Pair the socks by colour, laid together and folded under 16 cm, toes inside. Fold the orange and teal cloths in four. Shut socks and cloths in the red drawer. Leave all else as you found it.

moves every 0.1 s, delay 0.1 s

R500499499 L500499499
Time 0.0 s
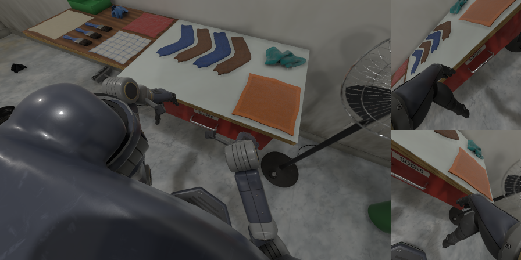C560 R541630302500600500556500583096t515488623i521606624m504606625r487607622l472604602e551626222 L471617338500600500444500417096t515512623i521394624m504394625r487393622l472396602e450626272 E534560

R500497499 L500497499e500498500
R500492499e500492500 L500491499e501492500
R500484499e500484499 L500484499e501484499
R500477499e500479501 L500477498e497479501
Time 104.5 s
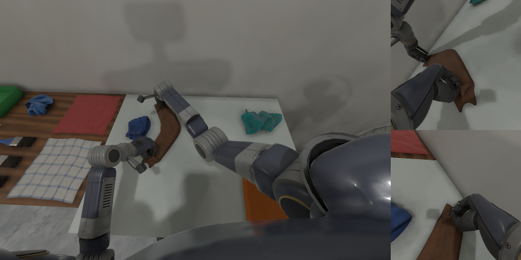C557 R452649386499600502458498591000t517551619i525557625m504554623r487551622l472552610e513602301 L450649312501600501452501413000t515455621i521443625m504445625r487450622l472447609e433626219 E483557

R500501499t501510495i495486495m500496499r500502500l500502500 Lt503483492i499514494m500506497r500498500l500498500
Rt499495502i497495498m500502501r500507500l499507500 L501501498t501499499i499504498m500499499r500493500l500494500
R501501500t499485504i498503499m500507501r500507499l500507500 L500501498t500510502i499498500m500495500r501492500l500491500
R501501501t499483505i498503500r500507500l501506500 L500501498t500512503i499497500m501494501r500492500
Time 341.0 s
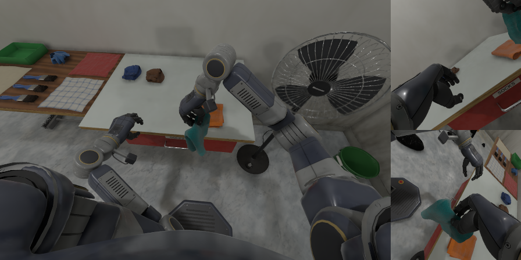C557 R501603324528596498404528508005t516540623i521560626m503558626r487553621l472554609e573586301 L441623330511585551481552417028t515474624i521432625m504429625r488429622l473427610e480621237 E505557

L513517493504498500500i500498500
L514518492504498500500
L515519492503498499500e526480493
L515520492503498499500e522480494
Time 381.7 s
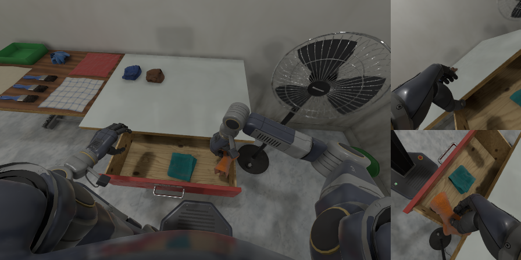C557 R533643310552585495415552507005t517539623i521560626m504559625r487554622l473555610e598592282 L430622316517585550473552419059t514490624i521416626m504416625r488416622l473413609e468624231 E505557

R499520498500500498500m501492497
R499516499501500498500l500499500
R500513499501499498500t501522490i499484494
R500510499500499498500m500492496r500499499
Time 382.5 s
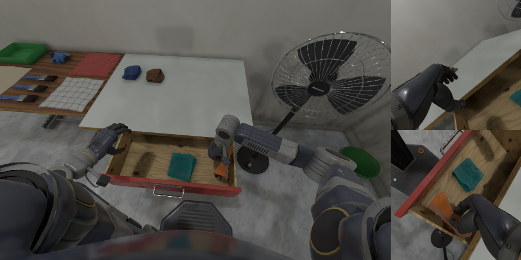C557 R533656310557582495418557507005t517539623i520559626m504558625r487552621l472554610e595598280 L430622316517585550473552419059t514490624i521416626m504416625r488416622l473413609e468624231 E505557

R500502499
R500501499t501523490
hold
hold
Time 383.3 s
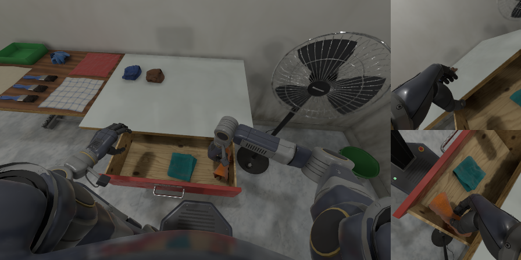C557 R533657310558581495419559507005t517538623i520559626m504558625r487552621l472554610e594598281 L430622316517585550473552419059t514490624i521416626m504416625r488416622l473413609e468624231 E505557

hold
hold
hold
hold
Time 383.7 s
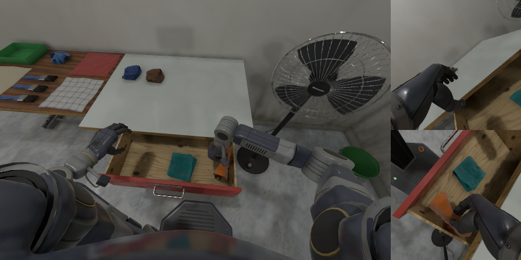C557 R533657310558581495419559507005t517538623i520559626m504558625r487552621l472554610e594598281 L430622316517585550473552419059t514490624i521416626m504416625r488416622l473413609e468624231 E505557

hold
R499502499500500498500
R498504499500500497500
R497508499500500496500
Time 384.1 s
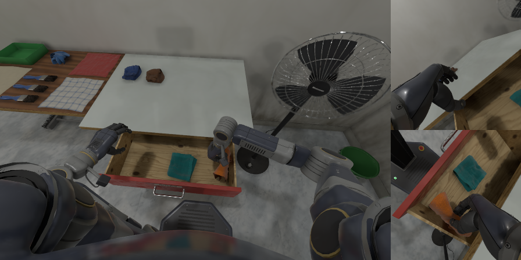C557 R533658310560580495420560507005t517538623i520559626m504558625r487552621l472554610e593598281 L430622316517585550473552419059t514490624i521416626m504416625r488416622l473413609e468624231 E505557

R496510500500500495500
R496510500499500494500r500499500
R495510499499500495500l500499500
R494508499500500497500
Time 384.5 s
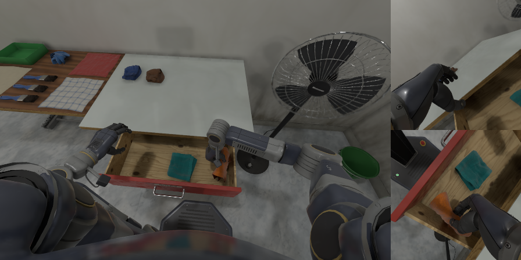C557 R532662310566575494425566506005t517538624i520558626m504558625r487552621l472554610e589599284 L430622316517585550473552419059t514490624i521416626m504416625r488416622l473413609e468624231 E505557

R493507500500500498500
R491506501500500498500
R488505500
R487504500501500499500
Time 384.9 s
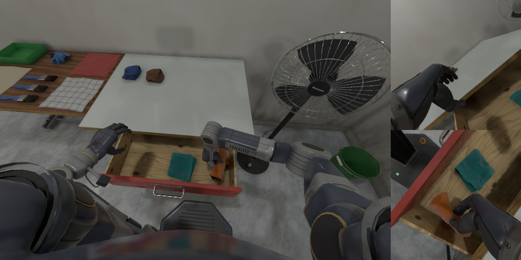C557 R528665310568573494427569506005t517538624i520558626m504558625r487552622l472553610e584600287 L430622316517585550473552419059t514490624i521416626m504416625r488416622l473413609e468624231 E505557

R487505500
R488506500500500499500
R488506500
R488507500
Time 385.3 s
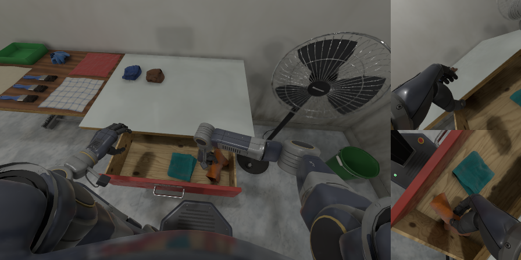C557 R523668311569572494428570506005t517538624i520558626m504558625r487552622l472553610e578601289 L430622316517585550473552419059t514490624i521416626m504416625r488416622l473413609e468624231 E505557

R489508500500500501500
R490508501500500502500
R490509501501500503500e493500503
R489510500501500503500e493501502
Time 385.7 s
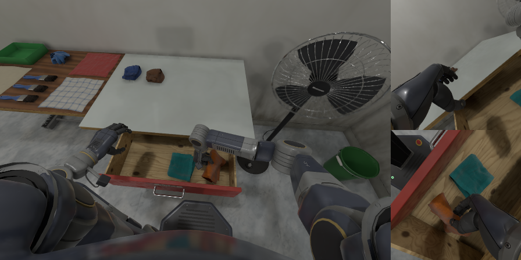C557 R518671311568573494427568506005t517538624i520558626m504558625r487552622l472553610e574602290 L430622316517585550473552419059t514490624i521416626m504416625r488416622l473413609e468624231 E505557

R490509500500500503500
R491509500500500503500
R491510500501500503500
R491510500501500503500
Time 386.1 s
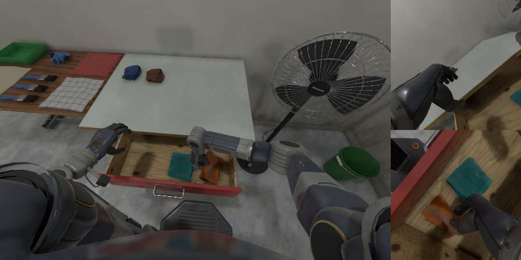C557 R514676312565576494424565507005t517538624i520558626m504558625r487552622l472553610e571602290 L430622316517585550473552419059t514490624i521416626m504416625r488416622l473413609e468624231 E505557

R492509500500500503500
R492509500500500504500
R492510500501500504500
R493510499501499504500i500484494
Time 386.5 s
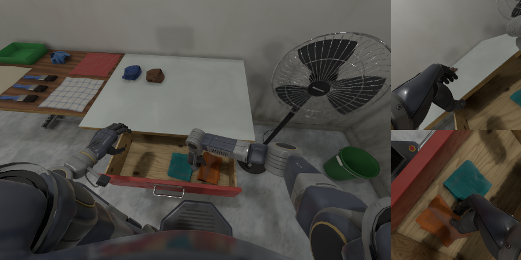C557 R510680312561579494421561507005t517538624i520559626m504558626r487552622l472553610e569604289 L430622316517585550473552419059t514490624i521416626m504416625r488416622l473413609e468624231 E505557

R494509500501499504500
R495508500500500504500
R495507499500500503500m500491496
R496507499501500503500
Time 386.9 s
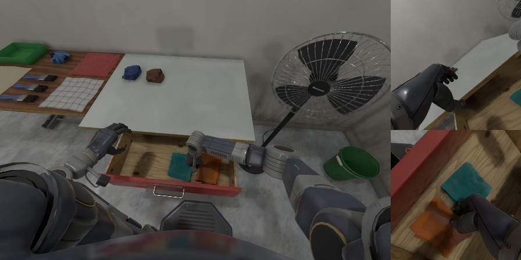C557 R507685312556582495418557507005t517538624i521559626m504558626r487552622l472553610e568606287 L430622316517585550473552419059t514490624i521416626m504416625r488416622l473413609e468624231 E505557

R497507500501500504500
R498506500500500504500
R499505500500500504500
R499504499501500503500
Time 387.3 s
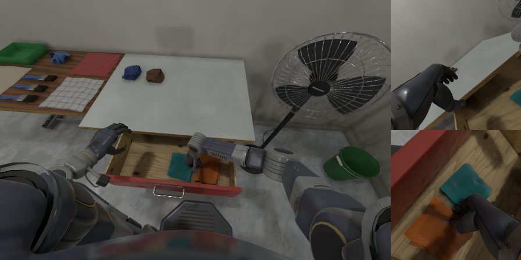C557 R505688312552585496415552507005t517539623i521559626m504558626r487552622l472553610e568607286 L430622316517585550473552419059t514490624i521416626m504416625r488416622l473413609e468624231 E505557

R499503499501500502500
hold
hold
hold
R498501500t500521491i499485494m501492496l500501500
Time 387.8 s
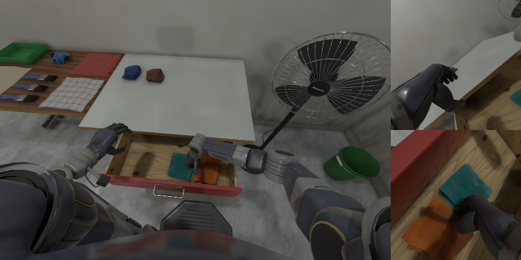C557 R505689312550587496414550507005t517539623i521559626m504558626r487552622l472553610e569608285 L430622316517585550473552419059t514490624i521416626m504416625r488416622l473413609e468624231 E505557

R495503500500500501500t499510496i499492497m500496498r500504500l500505500
R495501499500500504500t498498500i500500499m500502499r500508500l500507500
R497498499500500508500t498494501i500502499m500503499r501508500l500507500
R498497499501500509500t498489501i500506499m500507499r501509500l500509500
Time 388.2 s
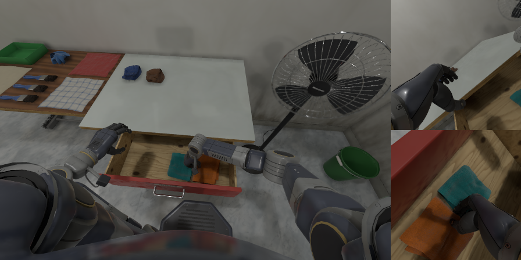C557 R503690313547588496412547507008t517537624i521560626m504560626r487557621l472558609e568609284 L430622316517585550473552419059t514490624i521416626m504416625r488416622l473413609e468624231 E505557

R498497499501500509500t498492501i500504500m500504500r500505500e513503492
R498497499501500509500t499491500i500507500m500506500r500508500l500508500
R498497500501500509500t500496500i500503500m500503500r500505500
R498497499501500509500t500495500i500505500m500506500r500507500l500507500
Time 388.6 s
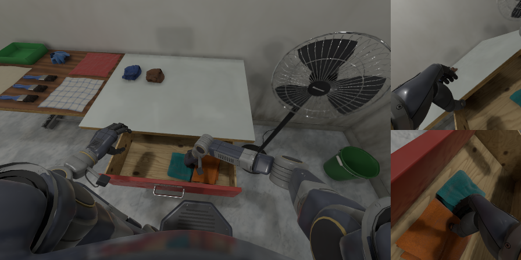C557 R501689313534594497406534508026t515526625i521567625m504566625r488566621l472568610e573610280 L430622316517585550473552419059t514490624i521416626m504416625r488416622l473413609e468624231 E505557

R498497499501500508500t500498500m500504500r500504500l500504500
R498497500500500507500t500495500i500506500m500506500r500506500l500506500
R497497500500500506500t500497500i500503500m500503500r500503500l500503500
R499494500500500504500t500495500i500505500m500505500r500505500l500505500
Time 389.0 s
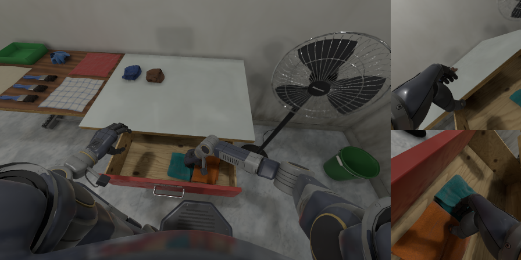C557 R500688313523597498403523508036t515522624i521572625m504573625r488573622l472575610e577612276 L430622316517585550473552419059t514490624i521416626m504416625r488416622l473413609e468624231 E505557

R500490499t500496500
R500486499501500501500
R501482499501500501500
R501480499500501502500
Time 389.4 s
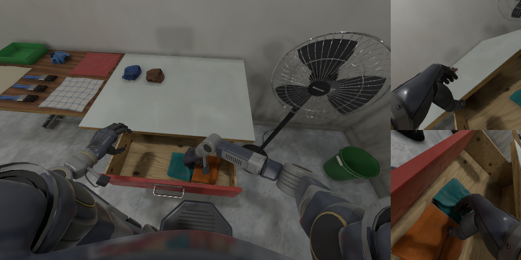C557 R499683313519598499402519508044t515518624i521576625m504576625r488577622l472578610e579612274 L430622316517585550473552419059t514490624i521416626m504416625r488416622l473413609e468624231 E505557

R501478499500501502500
R502476499500501502500e509494502
R503474500500501502500
R504473500500501503500
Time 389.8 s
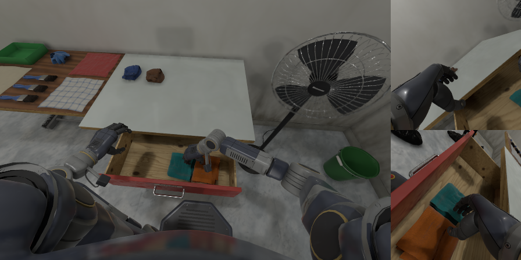C557 R500673313516599499402516509044t515517624i521576625m504576625r488577622l472578610e583611274 L430622316517585550473552419059t514490624i521416626m504416625r488416622l473413609e468624231 E505557

R504471499500502504500
R504471499500502504500
R505472499500502503500
R506474499501503503500
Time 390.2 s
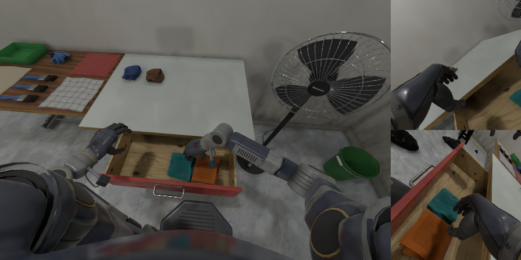C557 R501661313511599499401511512044t515517624i521576625m504577625r488577622l472578610e587610273 L430622316517585550473552419059t514490624i521416626m504416625r488416622l473413609e468624231 E505557

R506476499501503504500
R507478499501504504500e510497493
R509478499501506504500e511498491
R512478499501508505500
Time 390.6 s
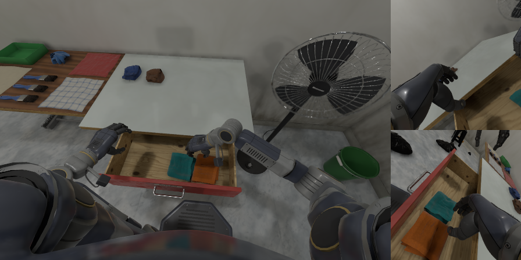C557 R504651313505600500402505518044t515517624i521576625m504577625r488577622l472578610e591609270 L430622316517585550473552419059t514490624i521416626m504416625r488416622l473413609e468624231 E505557

R514478500502510506500
R516478500503512506500
R518479500503513506500
R519479500503514506500
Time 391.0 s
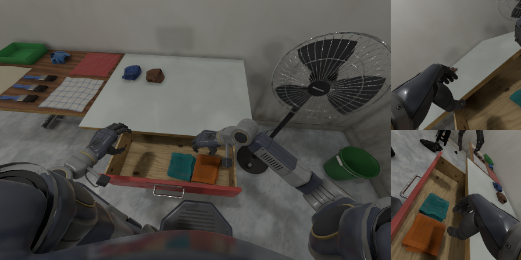C557 R510641313496600503406495534044t515517624i521576625m504577625r488577622l472578610e596610261 L430622316517585550473552419059t514490624i521416626m504416625r488416622l473413609e468624231 E505557

R519480500503514506500
R518482500502514506500
R517484500502513506500
R515487500502511505500
